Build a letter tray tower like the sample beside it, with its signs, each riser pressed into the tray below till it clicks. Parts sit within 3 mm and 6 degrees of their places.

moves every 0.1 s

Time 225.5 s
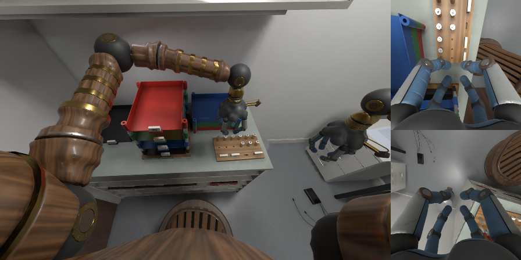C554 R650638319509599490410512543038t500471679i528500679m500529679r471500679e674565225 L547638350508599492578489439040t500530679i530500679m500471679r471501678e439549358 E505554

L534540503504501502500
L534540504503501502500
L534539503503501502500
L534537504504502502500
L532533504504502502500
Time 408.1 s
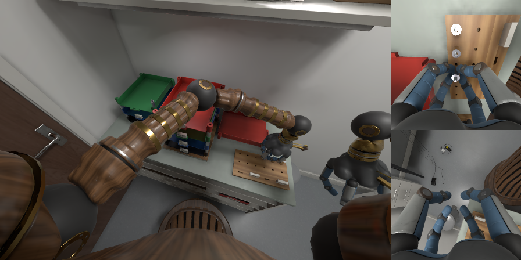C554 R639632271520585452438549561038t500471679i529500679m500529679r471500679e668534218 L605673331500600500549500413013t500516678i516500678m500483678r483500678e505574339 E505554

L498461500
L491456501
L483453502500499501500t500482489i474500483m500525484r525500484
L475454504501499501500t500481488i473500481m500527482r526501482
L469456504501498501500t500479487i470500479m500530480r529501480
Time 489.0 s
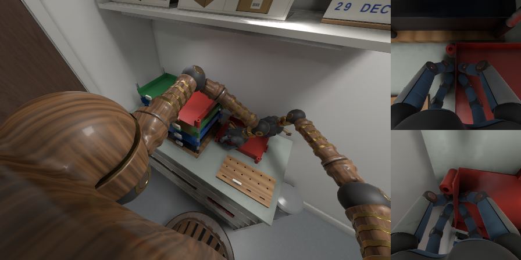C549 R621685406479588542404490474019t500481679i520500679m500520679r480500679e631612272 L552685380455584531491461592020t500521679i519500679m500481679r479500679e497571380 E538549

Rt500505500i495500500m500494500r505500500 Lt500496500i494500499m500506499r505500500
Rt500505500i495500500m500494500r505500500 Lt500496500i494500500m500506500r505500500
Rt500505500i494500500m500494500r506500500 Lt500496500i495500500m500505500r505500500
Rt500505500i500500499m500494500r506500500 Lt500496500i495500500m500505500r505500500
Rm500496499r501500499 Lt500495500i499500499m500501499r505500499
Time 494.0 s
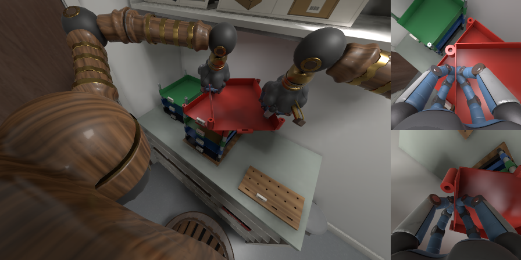C549 R579591352518591537423489564001t500490677i510503676m500511678r490498677e651545260 L519591394497587550572467561001t500511676i510499677m500490677r490501676e421526369 E538549

Rt501539463 Lt501465469 B492555531
Rt502540463 Lt501465469 B492555531
Rt502540463 Lt501465469 B493553530
Rt502540463 Lt501465469 B493549528
Rt502539463 Lt501465469i447505441 B494543525
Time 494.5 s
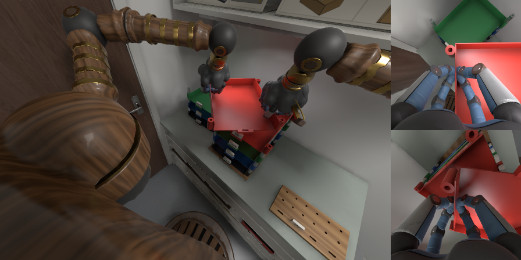C550 R580591352518591537423490564001t500490677i510504676m500511678r490498677e651545260 L519591394498587550572467561001t500511676i510499677m500490677r490501676e422526368 E538549

Rt502539463 Lt501465469r548489451 B495536521
Rt502540463 L502498496t501465469 B497528516
Rt502540463 Lt501465470 B498519511
Rt502540463 Lt501465470 B499509505
Rt502540463r549505449 Lt501465469m501554438
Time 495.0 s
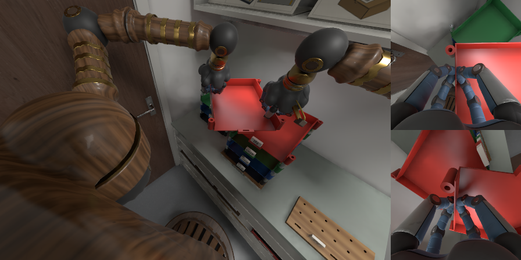C550 R580590352518591537424490564001t500490677i510504676m500511678r490498677e650545263 L520591394498587550572467561001t500511676i510499677m500490677r490501676e419526369 E538549

Rt502540463 Lt502465469
Rt502540463 Lt502465470i447505440r547488452
Rt502540463r549505450 Lt502465470
Rt502540463 Lt502465470
Rt502540463 Lt502465470
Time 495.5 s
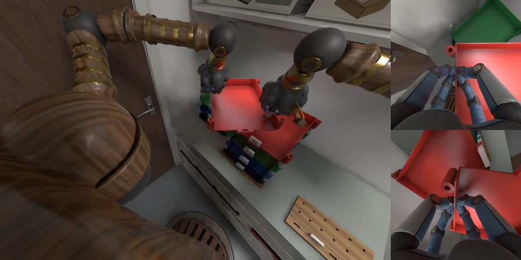C549 R579591352518591537423490564001t500490677i510504676m500511678r490498677e648545264 L519591394497587550572467561001t500511676i510499677m500490677r490501676e418526369 E538549

Rt502540463 Lt502465470
Rt502540463 Lt502465470r547487452
Rt502540463 Lt502465470
R500499498500500500500t502540463 L500498498500500500500t502466470i447506440
R501498505500501500500t502540463 L503497506500501500500t502466470
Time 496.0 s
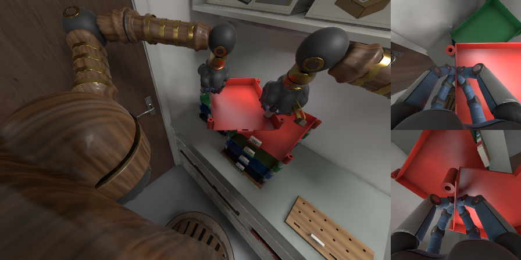C549 R579590353516591537423488563001t500490677i510503676m500511678r490498677e648546264 L519591395498586550572466561001t500511676i510499677m501490677r490501676e417526369 E538549

R504497513500503499500t502539463 L507495517500502500500t502466471
R506495523500505498500t502539463 L511494530500504500500t502466471
R506495530500506498500t502539463r549505451 L514494540500505500500t502466471r547486453
R504495534500507498500t502539463e480492523 L514494545500506500500t502466471
R502496535500508498500t502539463e478491524 L512495547500507500500t502466471m501554437
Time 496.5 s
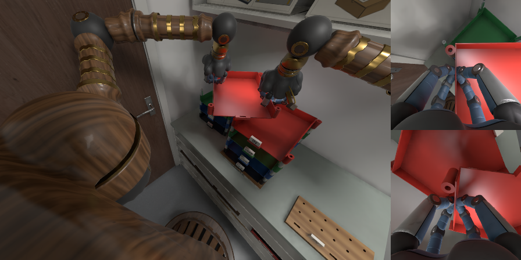C549 R582588368520592535429489569001t500490677i510503676m500511678r490498677e642544271 L525589416502587550577467555001t500511676i510499677m501490677r490501676e420529372 E538549

R498498534500508498500t502540463 L509497547501507500500t502466471
R493500533500508498500t502540463 L507499547501507500500t502466471
R488504533501509499500t502540463 L503503548501508500500t502466471
R484508533501510499500t502540463 L500506548501509500500t502466471
R479512531500511498500t502539463e461501532 L497510547501510500500t502466471r546485453
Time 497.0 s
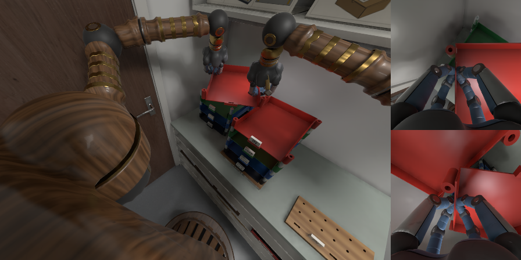C549 R576591388524592531441488580001t500490677i510503676m500511678r490498677e628545286 L527591443509587549584468543001t500511676i510499677m501490677r490501676e422536375 E538549

R475515529500512498500t502539463 L495514546501511500500t502466471
R472518526501513498500t502540463 L496517544501512500500t502466471
R471523523501513498500t502540463 L499521542501513500500t502466471i447506439
R476525521500515499500t502540463 L506524539501515500500t502466471
R482526519500516499500t502539463r548506452 L515524537501516500500t502466471
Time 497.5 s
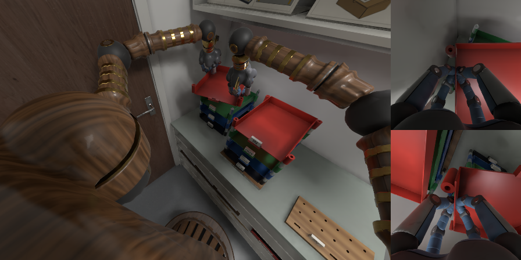C550 R562604402531592525462488592001t500490677i510503676m500511678r490498677e606550301 L528604468521587545592468520001t500510676i510499677m501490677r490501676e425549378 E538549

R492523517500516498500t502540463e459512519 L526522532501515500500t502466471
R502520514500515499500t502540463e465508515 L535518527501514500500t502466471
R511514512500514499500t502540463 L541513522501513500500t502466471
R517509510499512499500t502540463 L545509519501512500500t502466471m501554436r546485454
R520506509499511499500t502539463 L546504516502511500500t502466471i447507439
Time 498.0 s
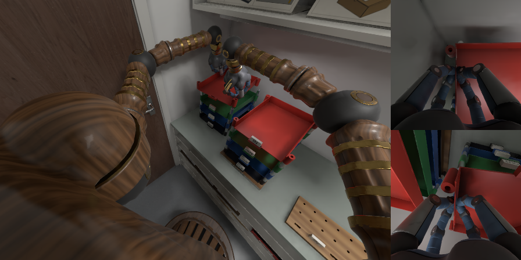C550 R565612410536592516486488598001t500490677i510504676m500511678r490498677e592554307 L549612482532587538594467496001t500510676i510499677m501490677r490501676e447558384 E538549

R522505509499510499500t502539463 L545503514502509500500t502466471
R519503507499508499500t502539463 L538501510501507500500t502466471
R515501504499506499500t502539463 L528499506501505500500t502466471
R508500500499504499500t502539463 L516498502501503500500t502466471
R503499498t502539463 Lt502466471
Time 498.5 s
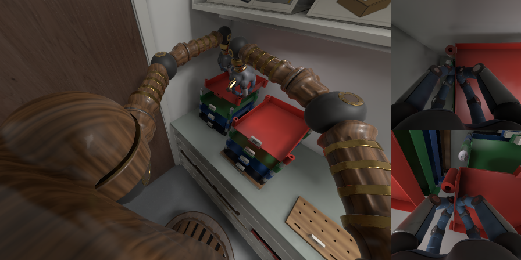C550 R573614414538592513496488599001t500490677i510504676m500511678r490498677e587556308 L565614487535587535594467487001t500511676i510499677m501490677r490501676e468561385 E538549

Rt502539463r548506453 Lt502466471
Rt502539463 Lt503466471
R500499497t502539463 Lt503466471
R496500497t502539463 L496499497t503466472
R490500496499501499500t502539463 L488499496t503466472
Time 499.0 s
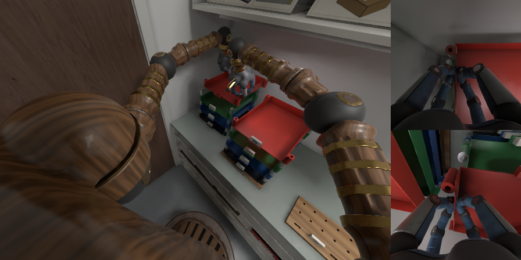C550 R571614414538592513496488599001t500490677i510504676m500511678r489498677e587556308 L563614487535586536594467487001t500511676i510499677m501490677r490501676e467561385 E538549

R486500495t502539463 L484499495500500500500t503466472i446507439
R487500495498501498500t502539463 L485499494t503466472
R492500495t502539463 L490499495500500500500t503466472
R496500496t502539463 L494499496t503466471
R499501497t502539463 L498499497t503466471
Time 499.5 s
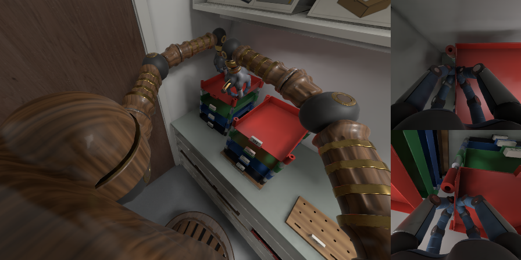C550 R567615413539591513495488599001t500490677i510503676m500511678r489498677e585556309 L558615486536586536593466487001t500511676i510499677m501490677r490501676e459562385 E538549

R500502497t502539463 L499501498t503466471
R500503497t502539463 L499502498t503466471
R500504498t502539463r548506454 L499502498t503466471
R500506497t502539463 L499503498t503466471i446507438
R501507497t502539463e488504503 L500505497t503466471m501555435
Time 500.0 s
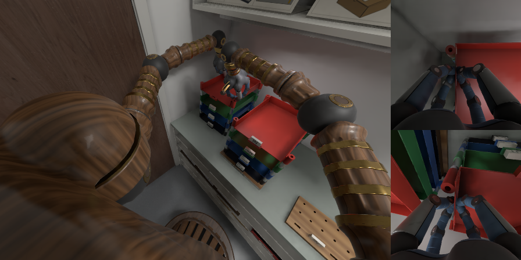C550 R566618413539591513495488599001t500490677i510504676m500511678r489498677e585558309 L557618486536586535593466487001t500511676i510499677m501490677r490501676e459563385 E538549

R502508497t503539463e488504503 L500506497t503466471
R501507497t503539463r547506454e488504502 L500506498t503466471
R501506498t503539463 L499504498t503466471
R501502498t503539463 Lt503466471
Rt503539463 L499499498t503466471r546484455
Rt503539463 Lt503466471
Rt503539463 L500498498500500500500t503466471
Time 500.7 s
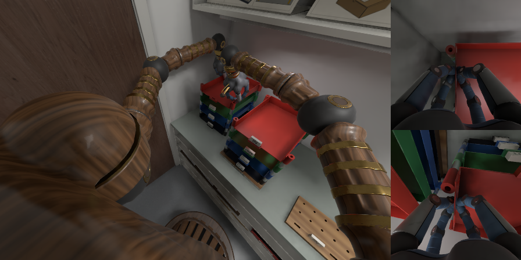C550 R566621413539591513495488599001t500490677i510504676m500511678r489498677e585559309 L558621486536586536593466487001t500511676i510499677m501490677r490501676e459565386 E538549

Rt503539463 Lt503466471
Rt503539463 Lt503466472
Rt503539463 Lt503466472
Rt503539463r547507455 Lt503466472
Rt501522484i470498477m500467475r527504481 Lt502482487i466503473m501535472r527490480
Rt500499500i500499500m499500500r500501500 Lt500500499i499500500m500501500r501500500
Rt500498500i502499500m499502500r498501500 L500499498t500501500i502501500m499498500r499499500
Rt500498500i503499500m499503500r498501500 L500499498t500502500i502501500m499498500r498499500
Rt500498499i503499499m499502499r498501499 Lt500501499i502502499m498498499r498498499
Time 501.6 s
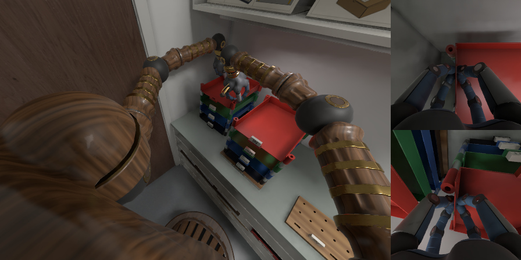C550 R567621413540591512496489599008t500487678i513503676m499515679r486498678e584559310 L558621486536586536593466487008t500514677i513499678m501487678r487502677e459565386 E538549

R501500498500500500500t500498499i503499499m499502499r498501499 Lt500502499i502501499m499498499r497498499
Rt500491500i511498501m499510499r490501500 Lt500510501i512501500m499488500r489498501
Rt500486501i519497502m500517499r483502501 Lt500519501i520501500m499480500r481498501
Rt500487502i517497503m500516500r486501502 Lt500521502i521501501m500479501r478499502
Ri508498502m501508501 Lt500511501i513500501m500487501r487500501
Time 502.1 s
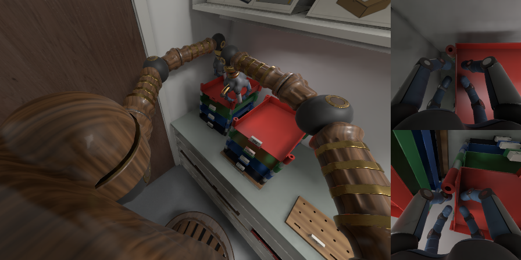C550 R567621413540591512496489599037t500473678i529500677m499530678r472500678e584559309 L558621486536586536593466487046t500534678i532501678m500468678r468500678e459565385 E538549

Rr498500501 Lt500503501i505499501m501495501r495500501
Ri499500501m501498501 Lt500498501i500499501
Ri499500501
Ri499500501 Lr500500501
R500493498i500500502 L500493498
R500483498 L499483499
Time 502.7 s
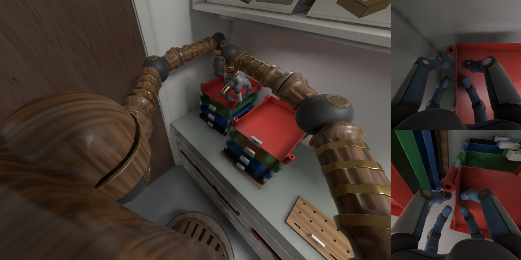C550 R566619413540591512496489599038t500471679i529500679m500529679r471500679e584558309 L558619486536586535593466487048t500533679i534500679m500466678r466500679e459564385 E538549

R499471498i501500500 L499472498
R499463496i500500499 L500463496501500500500
R499463488501500501500 L504466491503501497500
R499470477503499502500e525483491 L511476482505503491500
R499478468504499502500e537489487 L516488475506504487500
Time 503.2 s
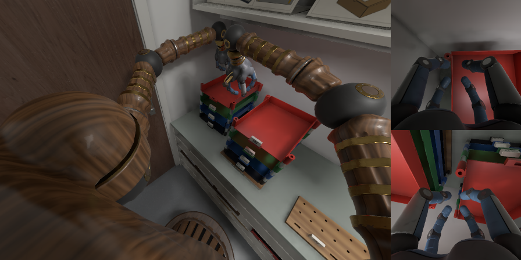C550 R566602407538591515495485599038t500471679i529500679m500529679r471500679e590549307 L561604481544581539590459483048t500533679i534500679m500466678r466500679e453558385 E538549

R499484461504499503500e542496484 L519495470508505485500
R499489457504500504500e542498482 L520499466509506485500
R500490455503500504500e539491479 L521502463509507485500
R502492451502499504500e539485475 L522503459509507485500
R504494448502499505500e539488473 L523503455509508486500
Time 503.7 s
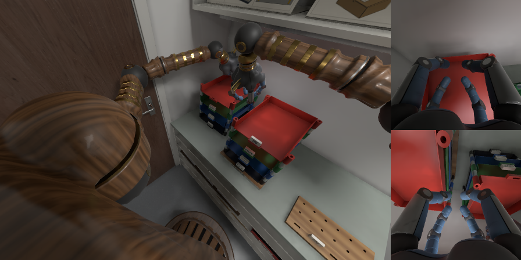C550 R566596383532592524494477597038t500471679i529500679m500529679r471500679e615543295 L573604462568558545573442465048t500533679i534500679m500466678r466500679e435572382 E538549

R507495447502499505500 L524502452509508489500
R510495448501499505500e537493469 L523501451508508492500
R513496449499499506500e534485466 L522498450507508495500
R515497451497500506500e532492467 L518495449506508499500
R518498453496500505500e530502469 L516491449505508503500
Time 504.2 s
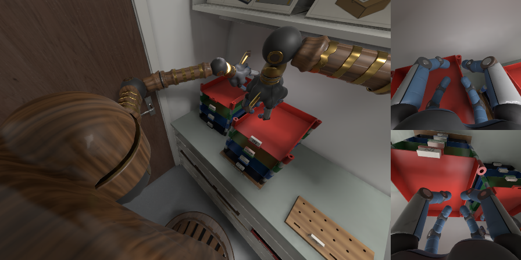C549 R572595356523594525495475597038t500471679i529500679m500529679r471500679e636538276 L585603435579545541561442446048t500533679i534500679m500466678r466500679e429584380 E538549

R522498456495499505500e529507468 L514489450503508507500
R525498458493499505500e528508467 L513487449502508510500
R527499460493499505500e526509467 L511485449501509513500
R528500461492500505500e523506467 L510483450499510515500
R529501463492500504500e519490462 L509483451498510516500
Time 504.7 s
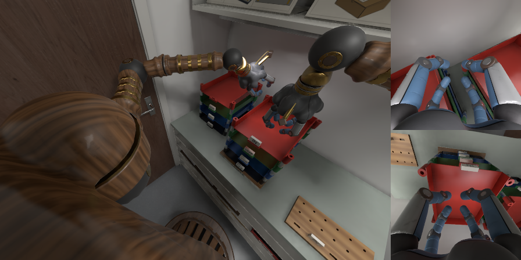C549 R586594334514598515495486599038t500471679i529500679m500529679r471500679e651540257 L591596408573561530562457435048t500533679i534500679m500466678r466500679e435566383 E538549

R529501465492499504500e517490462 L508484451498510516500
R528501466492499504500e516502466 L507484452498510515500e531463502
R529502466492499504500e515509469 L508484453497510515500e534468501
R530504466492499503500e514508468 L509486453496511516500
R530505465492499503500e510492463 L509487451496511515500
